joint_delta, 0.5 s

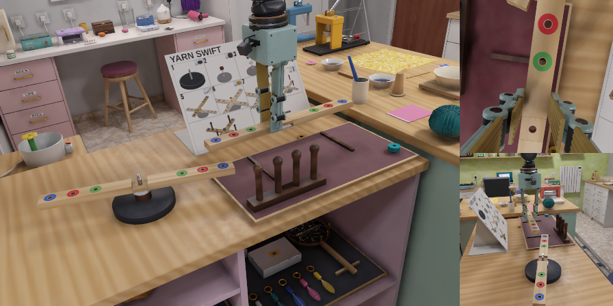R joints 1 44 94 0 41 -91, 862 -13 125, 0 0 -100, 100 1 0, 35. Torso joints 147. Camera 69 482 555, 79 -37 -49, -46 -88 -8

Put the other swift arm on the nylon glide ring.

R426491500498514412492
